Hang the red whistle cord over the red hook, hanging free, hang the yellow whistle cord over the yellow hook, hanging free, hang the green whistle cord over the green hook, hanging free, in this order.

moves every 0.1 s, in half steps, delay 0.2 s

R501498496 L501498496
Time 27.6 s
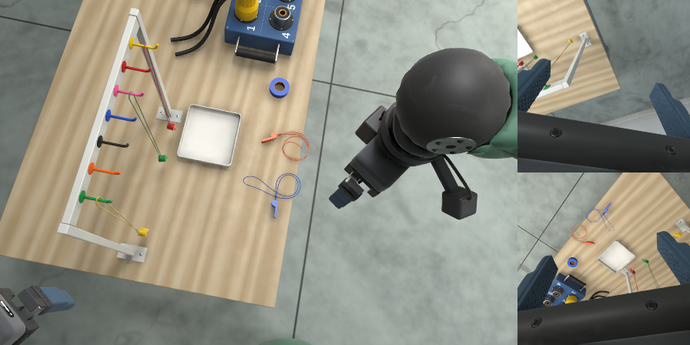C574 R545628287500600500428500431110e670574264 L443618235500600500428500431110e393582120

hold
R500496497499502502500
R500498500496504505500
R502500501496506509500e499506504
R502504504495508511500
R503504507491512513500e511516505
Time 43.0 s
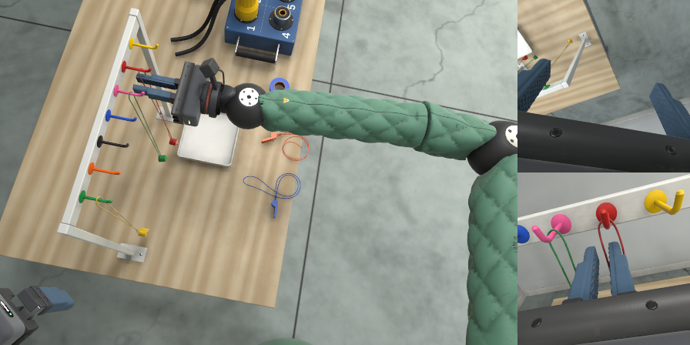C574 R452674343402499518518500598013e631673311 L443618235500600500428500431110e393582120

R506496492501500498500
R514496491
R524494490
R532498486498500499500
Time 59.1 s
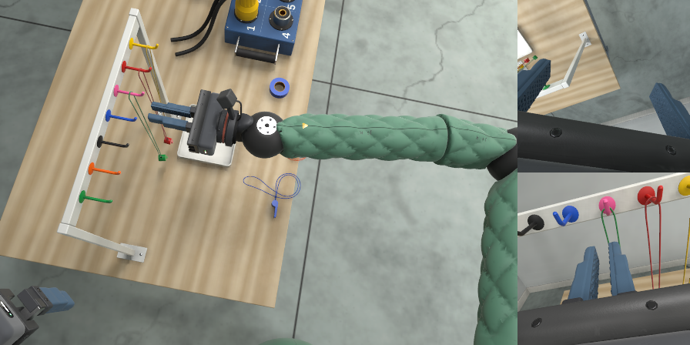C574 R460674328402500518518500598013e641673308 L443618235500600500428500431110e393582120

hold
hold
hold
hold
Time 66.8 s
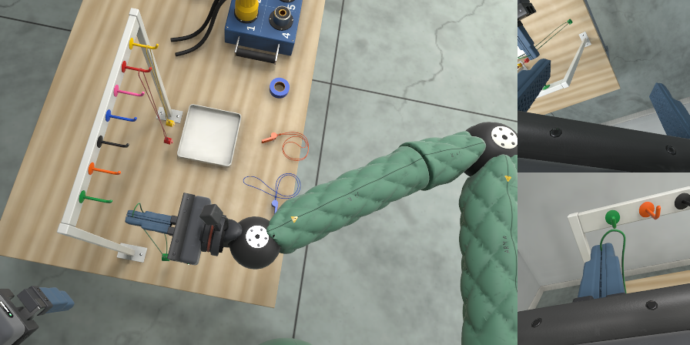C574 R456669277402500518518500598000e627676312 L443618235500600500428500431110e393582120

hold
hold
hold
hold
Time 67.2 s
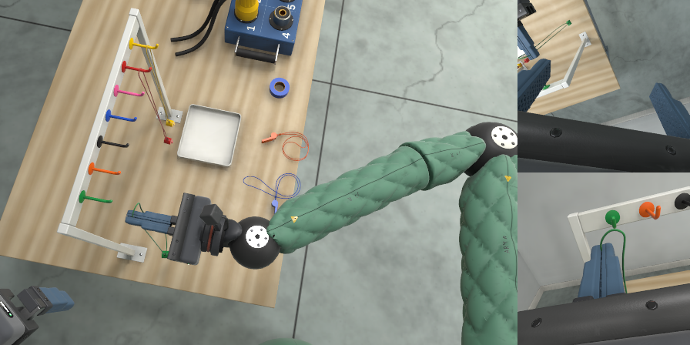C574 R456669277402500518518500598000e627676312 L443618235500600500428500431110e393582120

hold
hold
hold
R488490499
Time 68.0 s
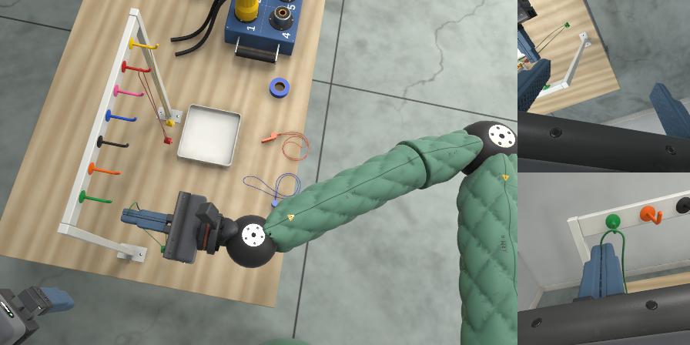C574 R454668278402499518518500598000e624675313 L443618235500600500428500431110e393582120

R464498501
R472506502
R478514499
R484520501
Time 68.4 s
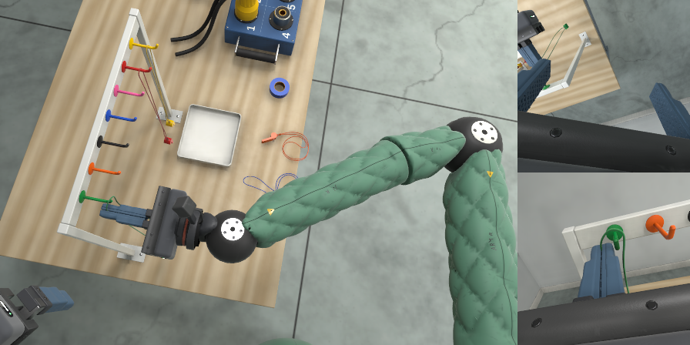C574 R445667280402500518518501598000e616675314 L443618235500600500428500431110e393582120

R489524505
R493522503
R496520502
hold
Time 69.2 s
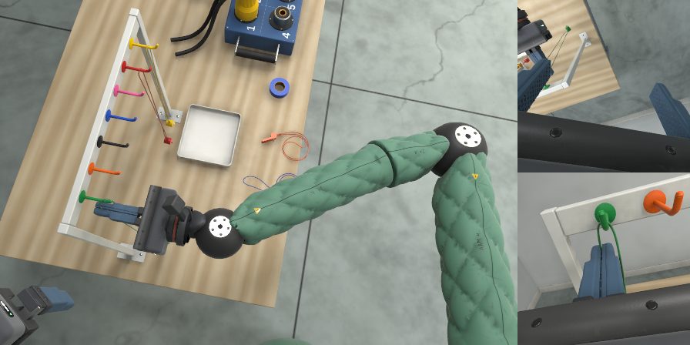C574 R440674282402500518518500598000e613681314 L443618235500600500428500431110e393582120

hold
hold
hold
hold
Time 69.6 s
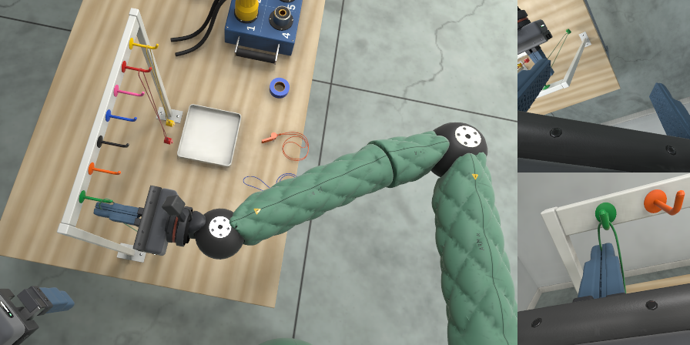C574 R440674282402500518518500598000e613681314 L443618235500600500428500431110e393582120

R500498497501500498513
hold
R501496496
hold
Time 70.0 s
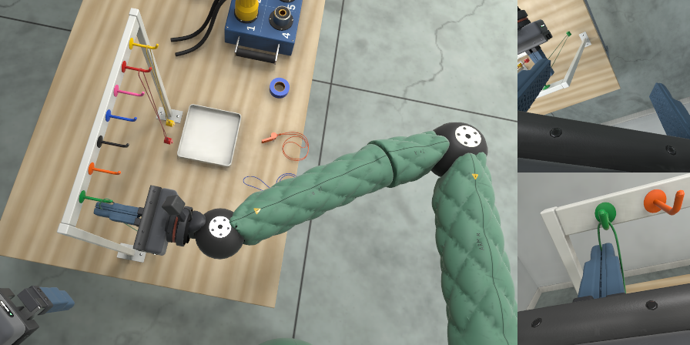C574 R440674282402501518518500598000e613681314 L443618235500600500428500431110e393582120

hold
R500496497
hold
hold
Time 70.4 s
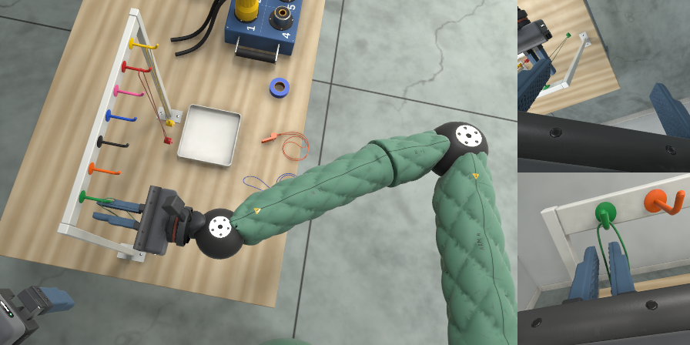C574 R441674282402501518518500598013e613680314 L443618235500600500428500431110e393582120

hold
hold
hold
R505496494500500503500
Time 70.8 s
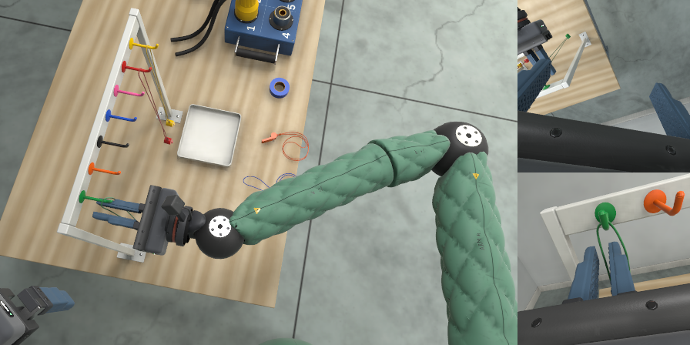C574 R440674282402501518518500598013e613680314 L443618235500600500428500431110e393582120

R513496489
R525498489
R537498490
R551496487
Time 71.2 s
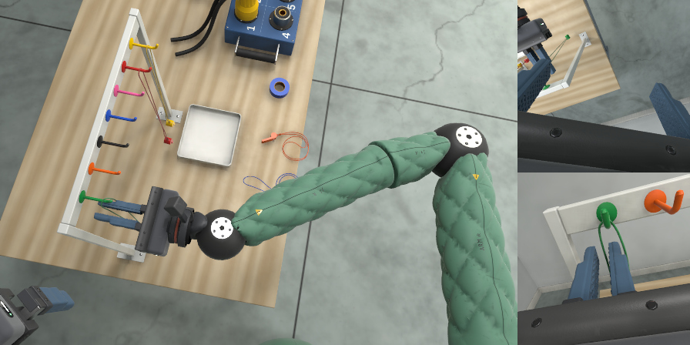C574 R442674281402500518518500598013e614681313 L443618235500600500428500431110e393582120

R561494485500500500540
R577490482502500501540
R588486480502500501540
R584486482500498500540
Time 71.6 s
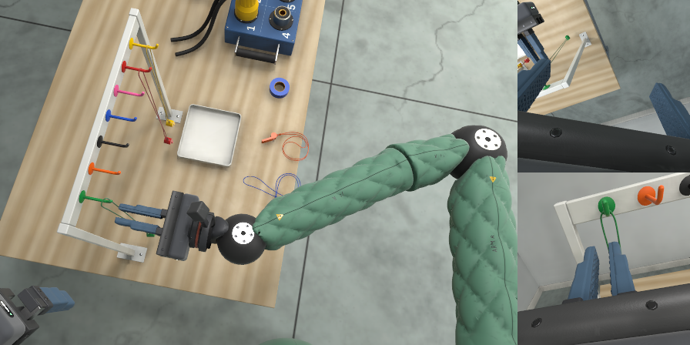C574 R452674279402500518518500598017e624680312 L443618235500600500428500431110e393582120

R572484483500498500540
R547486487500500500532
R529490491
R511496495
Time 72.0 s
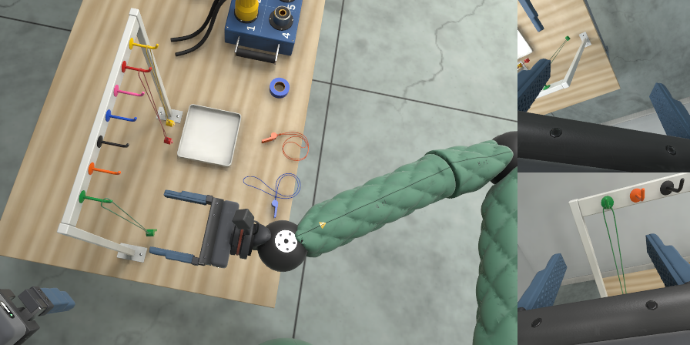C574 R468672276402499518518500598089e642676307 L444617235500600500428500431110e393582120

hold
R501496496
hold
hold
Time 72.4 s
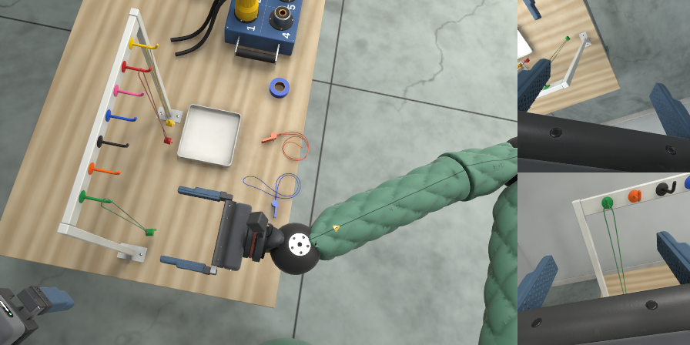C574 R473671275402499518518500598110e646674306 L443618235500600500428500431110e393582120

hold
hold
hold
hold
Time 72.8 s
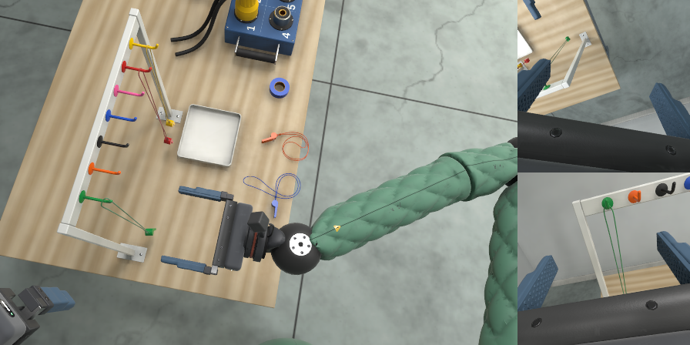C574 R473671275402499518518500598110e646674306 L444618235500600500428500431110e393582120

hold
hold
hold
hold
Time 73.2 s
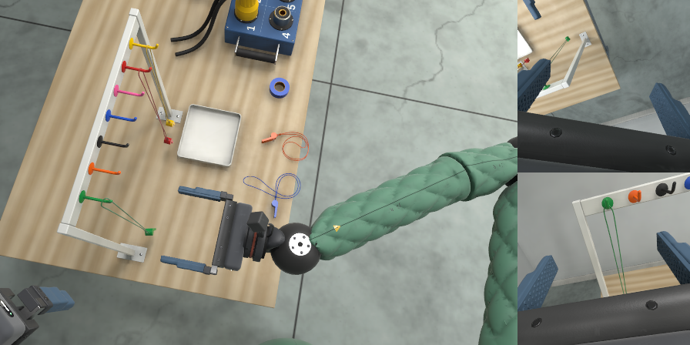C574 R473671275402499518518500598110e646674306 L443618235500600500428500431110e393582120

hold
hold
hold
hold
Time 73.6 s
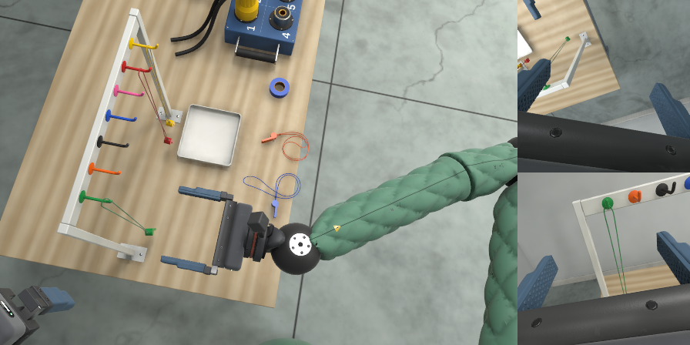C574 R473671275402499518518500598110e646674306 L443618235500600500428500431110e393582120

done
